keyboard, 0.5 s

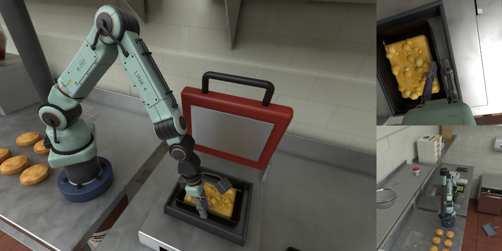R 64 449 273, 32 94 -12, -36 0 -93, 13. Camera 554, 3 56 83, 100 -5 0

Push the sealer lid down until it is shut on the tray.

> a32 r72 w34 k1 e1 l2 x13
